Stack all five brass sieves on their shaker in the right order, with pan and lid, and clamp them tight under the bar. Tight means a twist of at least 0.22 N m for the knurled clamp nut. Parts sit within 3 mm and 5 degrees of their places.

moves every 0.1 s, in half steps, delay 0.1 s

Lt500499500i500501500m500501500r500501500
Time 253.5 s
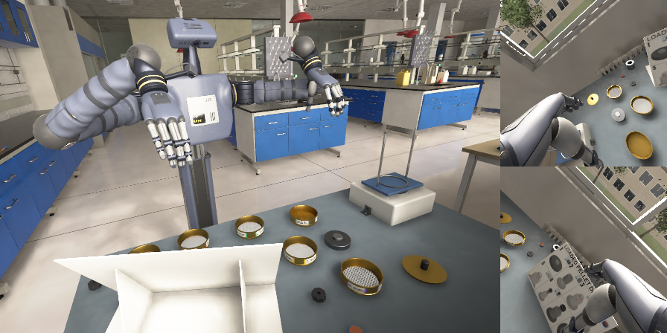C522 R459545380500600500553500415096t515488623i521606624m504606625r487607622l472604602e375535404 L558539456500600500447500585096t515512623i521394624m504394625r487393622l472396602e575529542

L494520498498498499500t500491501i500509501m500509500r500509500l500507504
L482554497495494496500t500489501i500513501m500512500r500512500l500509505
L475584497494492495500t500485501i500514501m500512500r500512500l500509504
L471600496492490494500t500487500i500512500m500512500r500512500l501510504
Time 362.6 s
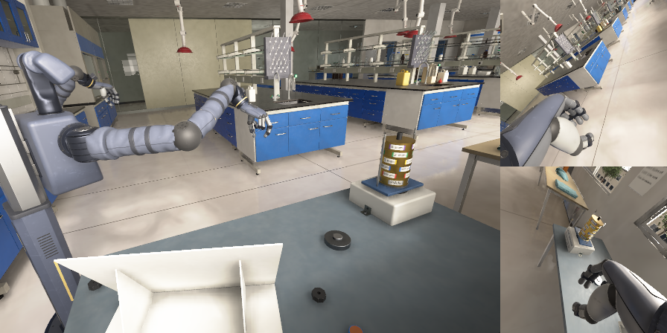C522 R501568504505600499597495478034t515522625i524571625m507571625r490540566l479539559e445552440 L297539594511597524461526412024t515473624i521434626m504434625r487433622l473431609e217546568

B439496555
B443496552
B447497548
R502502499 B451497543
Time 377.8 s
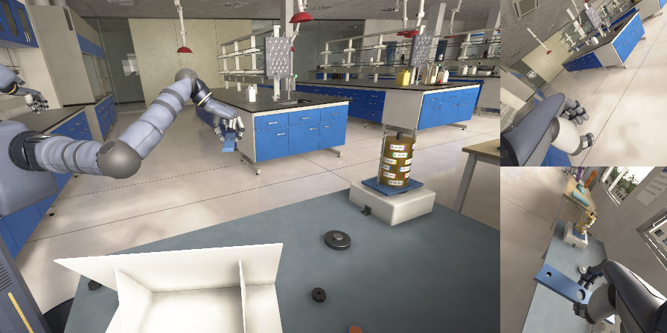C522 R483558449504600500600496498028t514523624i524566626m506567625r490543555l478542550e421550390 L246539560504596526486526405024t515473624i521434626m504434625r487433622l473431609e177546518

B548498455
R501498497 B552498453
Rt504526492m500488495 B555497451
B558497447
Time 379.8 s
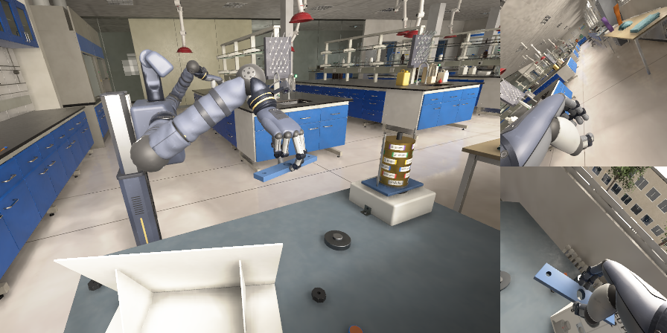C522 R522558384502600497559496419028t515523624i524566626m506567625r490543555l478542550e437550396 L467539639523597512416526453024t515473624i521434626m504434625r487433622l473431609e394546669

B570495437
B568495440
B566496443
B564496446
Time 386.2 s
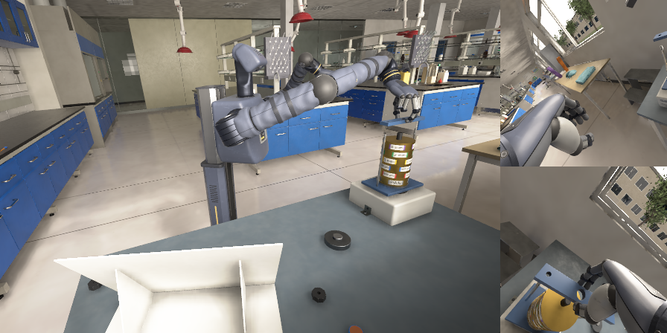C522 R637555473501600497538496408028t514523624i524566626m506567625r490543555l478542550e559524458 L607539579526597498404526508024t515473624i521434626m504434625r487433622l473431609e557546646

R500532498
hold
hold
hold
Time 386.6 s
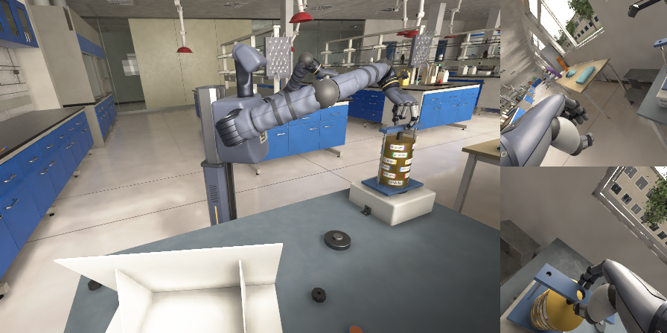C522 R637559473501600497538496408028t514523624i524566626m506567625r490543555l478542550e559526456 L607539579526597498404526508024t515473624i521434626m504434625r487433622l473431609e557546646

hold
hold
R500508500502504500500
R500516502504506499500
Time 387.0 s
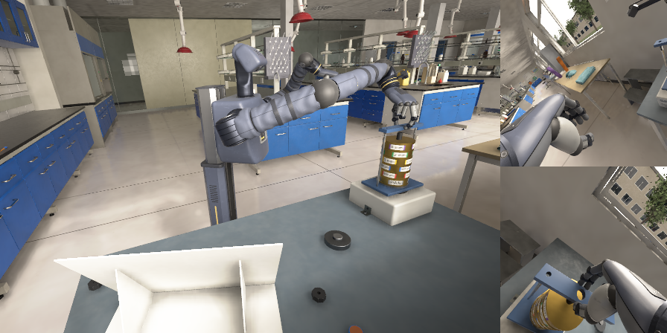C522 R637560473502600497537497407028t514523624i524566626m506567625r490543555l478542550e559527456 L607539579526597498404526508024t515473624i521434626m504434625r487433622l473431609e557546646

R500518502
R500512500
hold
R498500500
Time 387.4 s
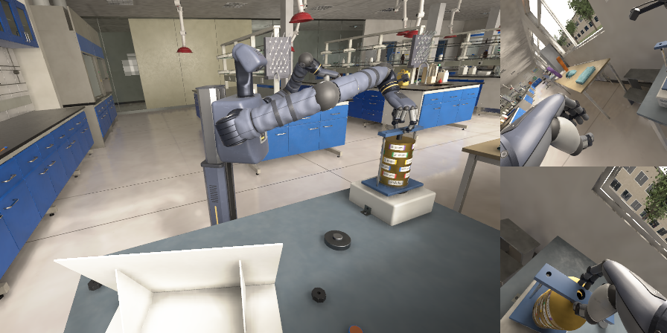C522 R638563473502600498536498407028t514523624i524566626m506567625r490543555l478542550e560528455 L607539579526597498404526508024t515473624i521434626m504434625r487433622l473431609e557546646

hold
hold
hold
R500508500
R498518500498500500500
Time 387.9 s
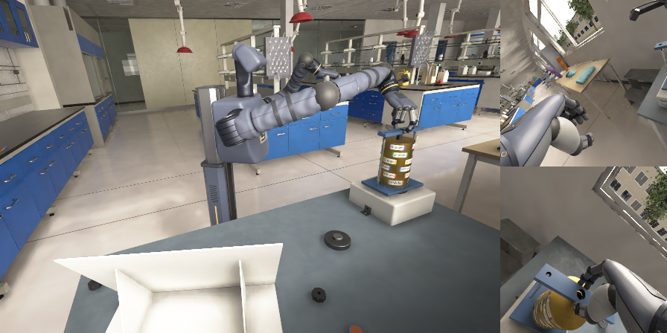C522 R637563473502600498536498407028t514523624i524566626m506567625r490543555l478542550e560528455 L607539579526597498404526508024t515473624i521434626m504434625r487433622l473431609e557546646

R498522500
R500520500
R500518500
R500516500
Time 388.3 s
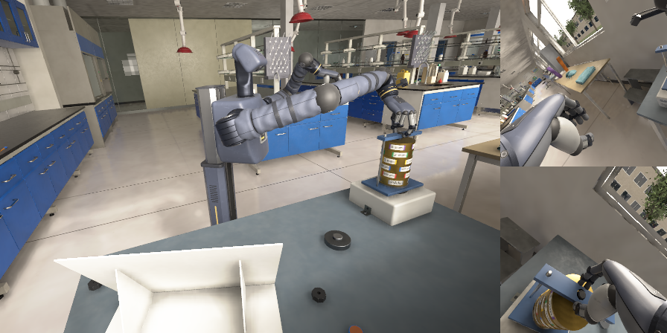C522 R637568473501600497536497407028t514523624i524566626m506567625r490543555l478542550e560531454 L607539579526597498404526508024t515473624i521434626m504434625r487433622l473431609e557546646

R500508498
R500508498
hold
hold
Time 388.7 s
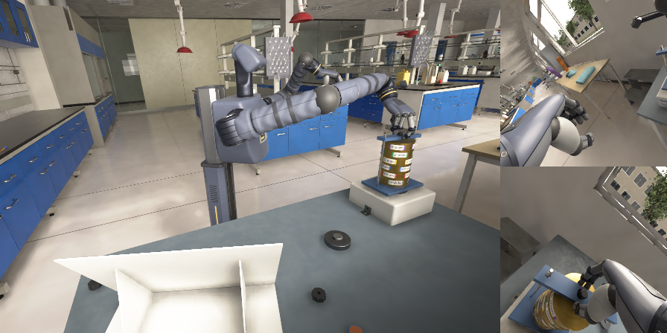C522 R637569473502600497536497407028t514523624i524566626m506567625r490543555l478542550e560531454 L607539579526597498404526508024t515473624i521434626m504434625r487433622l473431609e557546646

R500506498
R502504498
hold
R502504500
R500504502
hold
R498504502
R497504503
R496504501
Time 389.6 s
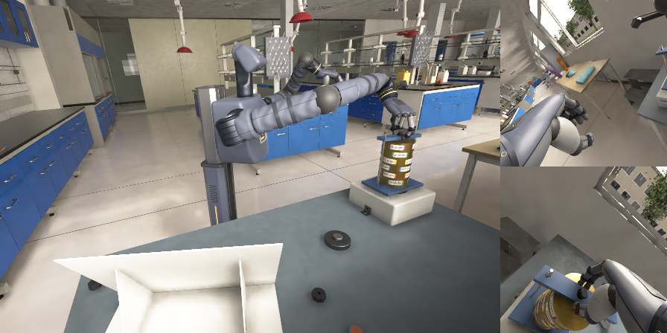C522 R637569473502600497536497407028t514524624i524566626m506567625r490543555l478542550e560531454 L607539579526597498404526508024t515473624i521434626m504434625r487433622l473431609e557546646

R498504498
R497504497
R499504496
hold
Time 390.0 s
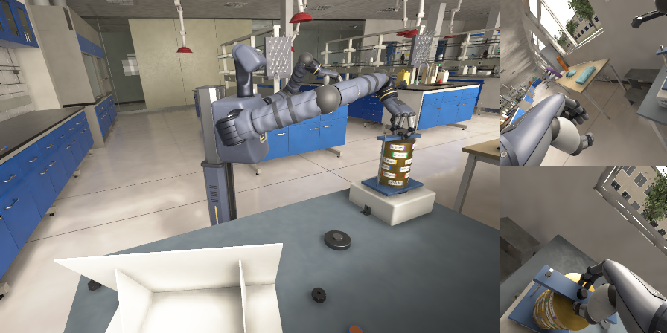C522 R637569473502600497536497407028t514523624i524566626m506567625r490543555l478542550e560531454 L607539579526597497404526508024t515473624i521434626m504434625r487433622l473431609e557546646

R502504498
hold
R500504500
R500506500
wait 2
R500508500
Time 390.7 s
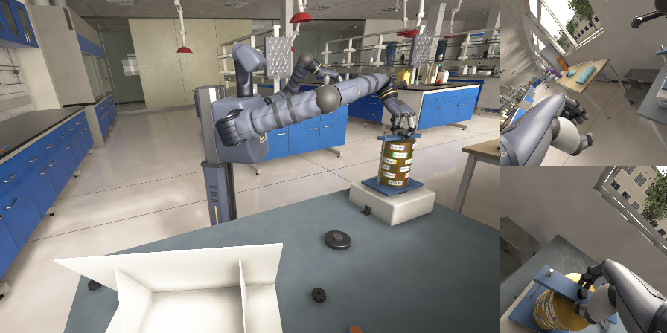C522 R637569473502600497536497407028t514524624i524566626m506567625r490543555l478542550e560531454 L607539579526597498404526508024t515473624i521434626m504434625r487433622l473431609e557546646

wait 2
R502506498
R501504496
R499504496
R497504497
R496498501
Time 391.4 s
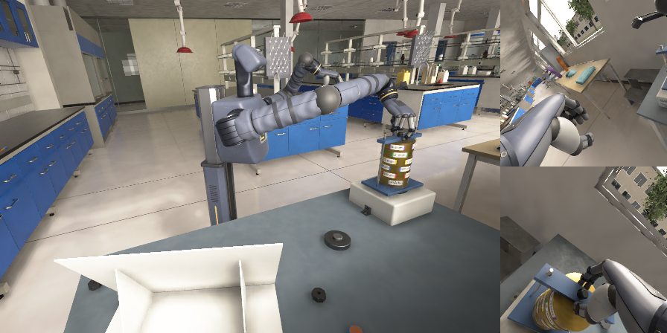C522 R637569473501600497536497407028t514523624i524566626m506567625r490543555l478542550e560531453 L607539579526597498404526508024t515473624i521434626m504434625r487433622l473431609e557546646

R497498503
R497498505
R499498504
R501498504
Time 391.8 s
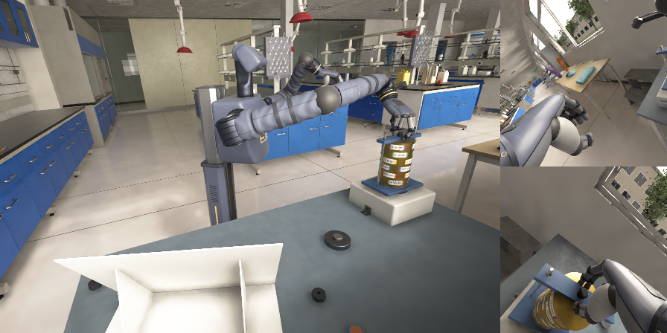C522 R637569473501600497536497407028t514524624i524566626m506567625r490543555l478542550e560531454 L607539579526597498404526508024t515473624i521434626m504434625r487433622l473431609e557546646

R503498503
R502498502
R502498500
R501498496
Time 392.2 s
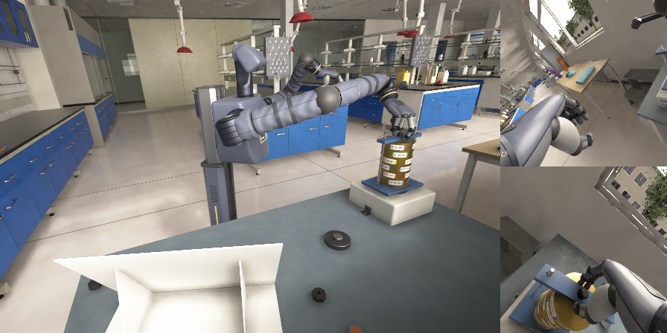C522 R638569474501600497536497407028t514524624i524566626m506567625r490543555l478542550e561531454 L607539579526597498404526508024t515473624i521434626m504434625r487433622l473431609e557546646

R499498496
hold
R496498501
R496500501
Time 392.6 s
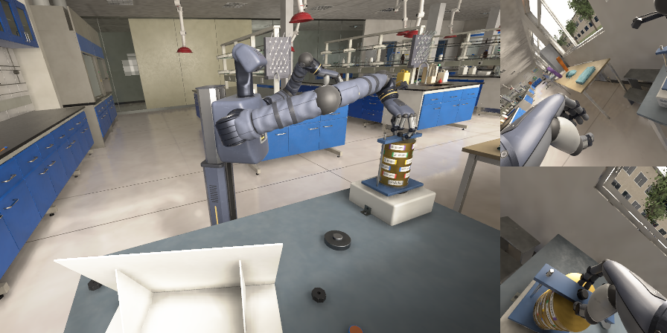C522 R638569473501600497536497407028t514524624i524566626m506567625r490543555l478542550e560531454 L607539579526597498404526508024t515473624i521434626m504434625r487433622l473431609e557546646

R498502500
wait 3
Lt500501500i500498500
Lt500509502i501489502m500494502r500505497l500501500
Lt500523502i501475502m500480503r501519485l503513495
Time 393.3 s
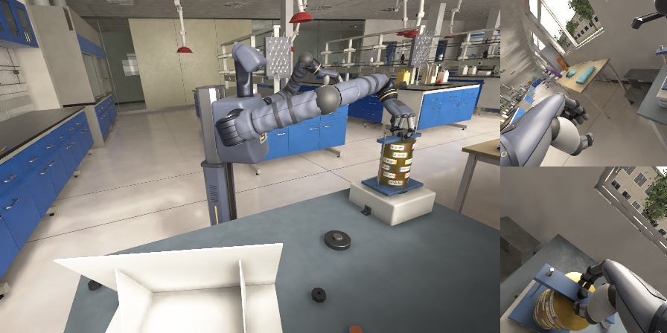C522 R637569473502600497536497407028t514524624i524566626m506567625r490543555l478542550e560531454 L607539579526597498404526508025t515473624i521432626m504434625r487433622l473431609e557546646

Lt500533499i502467499m501468501r502528463l506527480
Lt500530497m502467498r503520454l506528461
Lt500519497i501484497r501506465l502516461
Lr500499481l501503472
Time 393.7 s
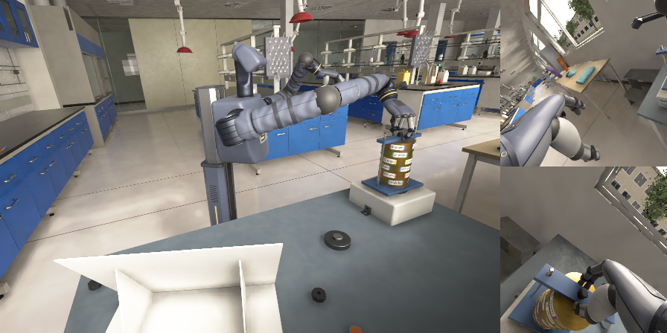C522 R637569473501600497536497407028t514524624i524566626m506567625r490543555l478542550e560531454 L607539579526597498404526508093t515507624i523399626m506399626r490462579l478461580e557546646

Lr500500495
Lm500499500r500501497
R500502500t501517496i499491498m500492497 Lr500500498l500500498
Rt500504499i500498499m500498499
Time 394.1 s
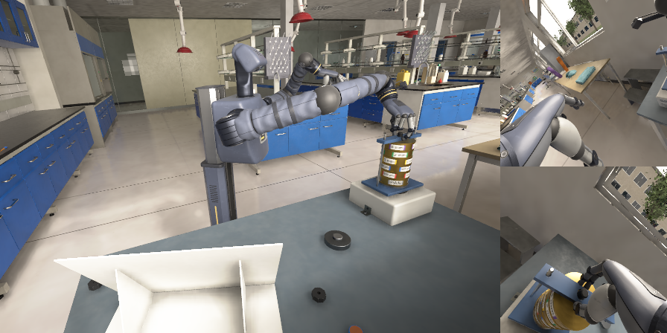C522 R637569473502600497536497407029t514523624i524567626m506568625r490543555l478542550e560531454 L607539579526597498404526508096t515512623i523396625m506393625r490460567l479461560e557546646

Rt500499500i500501500m500501500
Rt500498500i500502500m500502500
Rt500497500i500503500m500504500
Rt500495500i500507500m500505500r500499501l500500501
Rt501492500i500509500m500508500r500498504l500498503
Rt501492500i500507500m500506500l501497504
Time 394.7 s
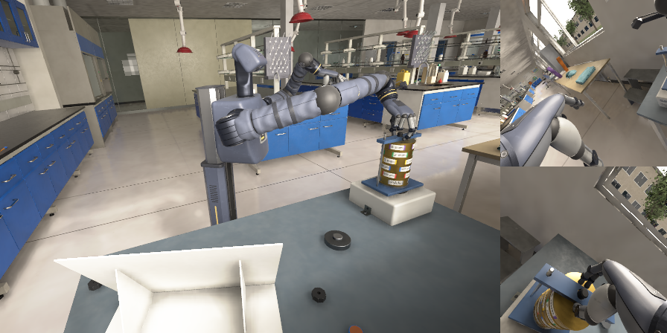C522 R637570473501600497536497407038t514520624i524572626m506573625r490543556l478542551e560531454 L607539579526597498404526508096t515512623i523396625m506393625r490460567l478461560e557546646

Rt501493500r500498506l500499504
Rt501495500r500500504l501500503
R500494500r500500503l500500502
R500470500r500500502l500500502
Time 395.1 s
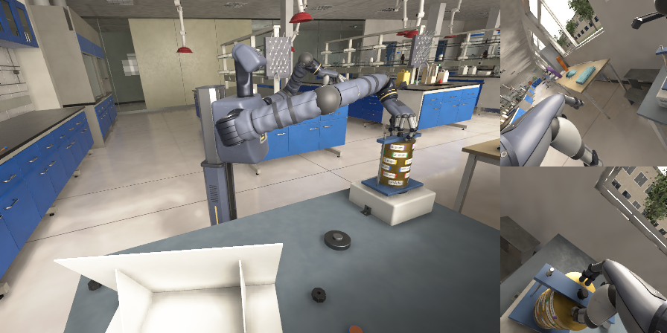C522 R637570473501600498536497407050t515513624i524578626m506578625r490541562l478540556e560531454 L607539579526597498404526508096t515512623i523396625m506393625r490460567l478461560e557546646

R500448498t500502501r500500502l500500502
R495440497500498500500t500504500r500500502
R490444492498494500500r500500502l501500502
R481456480498486498500t500503500
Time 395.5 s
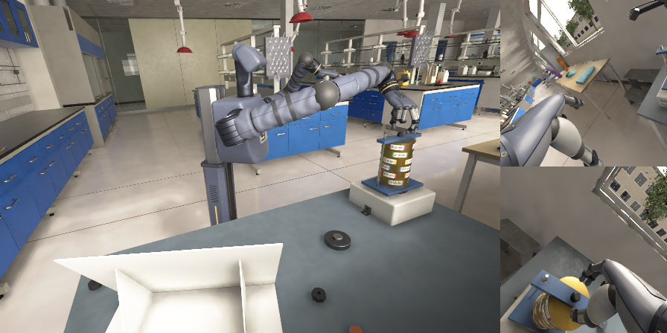C522 R637559473501600497537497407049t515514624i524578626m506578625r490541564l478540558e559525455 L607539579526597498404526508096t515512623i523396625m506393625r490460567l478461560e557546646

R467468464497478497500r500499501
R449478448495468497500l500499501e451466392
R433482437493462497500
R424486433493462497500
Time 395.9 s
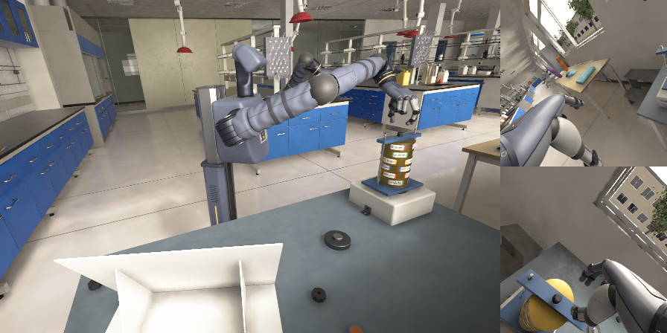C522 R629553464504600494554493416046t515516625i524578626m506578625r490540566l479539559e549519434 L607539579526597497404526508096t515512623i523396625m506393625r490460567l478461560e557546646

R420488434495462495500
R418488436495466495500
R417486439493472495500
R415484441495478495500
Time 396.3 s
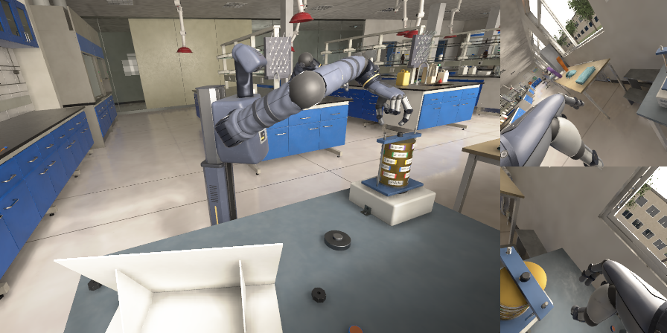C522 R612550450510599491573486433046t515516625i524578626m506578625r490540566l478539560e531519411 L607539579526597497404526508096t515512623i523396625m506393625r490460567l478461560e557546646

R415482441495482495500
R415482441495486497500
R414482444497490497500
R414482444497490497500
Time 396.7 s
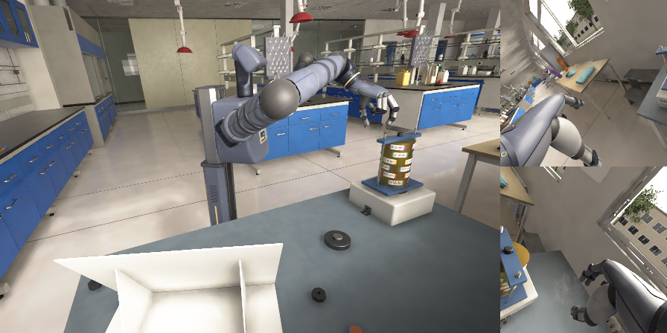C522 R591546436516598489581480444046t515516625i524578626m506578625r490540566l478539560e511524397 L607539579526597497404526508096t515512623i523396625m506393625r490460567l478461560e557546646

R414482444497492497500
R414482444497492497500
R414482444497492497500
R415482443498494498500
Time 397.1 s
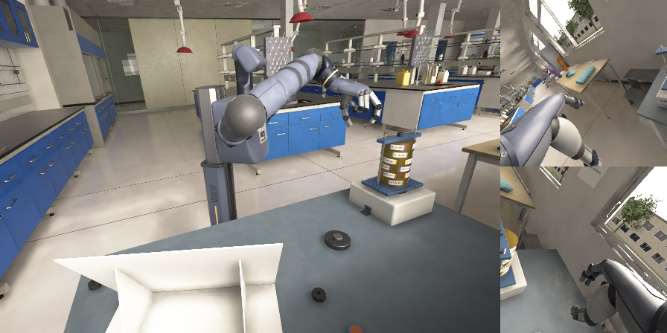C522 R575543426520597488583477449046t515516625i524578626m506578625r490540566l478539560e489532389 L607539579526597497404526508096t515512623i523396625m506393625r490460567l478461560e557546646

R420484446498494498500
R433488456498496498500
R452492468498496498500
R476494485
